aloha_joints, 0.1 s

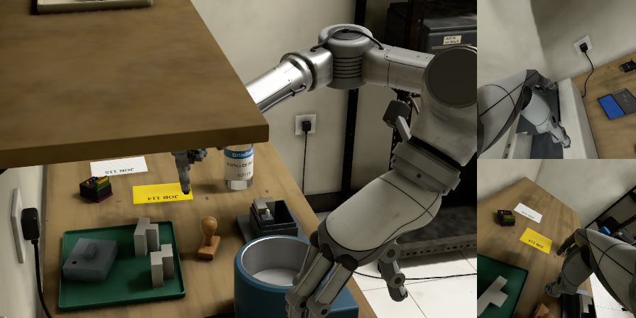R joints 52 83 -55 89 66 -111 135, 548 -675 120, 0 0 -100, -50 -86 0, 47, tips 11 7 134, 16 94 135, 7 47 80, -10 44 71. L joints 102 36 -63 78 -110 90 -118, 672 -27 318, 0 0 -100, -100 0 0, 104, tips 9 10 133, 25 -112 135, 6 -113 135, -11 -113 131. Torso joints 633. Base. Camera 1039 397 773, -44 -77 -47, -87 49 0
[1.773, 0.633, -1.104, 1.366, -1.923, 1.564, -2.062, 1.00, 0.009, 0.010, 0.133, 0.025, -0.112, 0.135, 0.006, -0.113, 0.135, -0.011, -0.113, 0.131, 0.908, 1.444, -0.966, 1.559, 1.152, -1.937, 2.359, 0.45, 0.011, 0.007, 0.134, 0.016, 0.094, 0.135, 0.007, 0.047, 0.080, -0.010, 0.044, 0.071, 0.633, 0.000, 0.000, 0.000]

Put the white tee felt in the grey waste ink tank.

[1.773, 0.633, -1.103, 1.365, -1.921, 1.565, -2.063, 1.00, 0.009, 0.010, 0.133, 0.025, -0.112, 0.135, 0.006, -0.113, 0.135, -0.011, -0.113, 0.131, 1.067, 1.300, -1.100, 1.340, 1.132, -1.939, 2.343, 0.45, 0.011, 0.008, 0.134, 0.016, 0.095, 0.135, 0.007, 0.047, 0.080, -0.010, 0.044, 0.072, 0.633, 0.000, 0.000, 0.000]
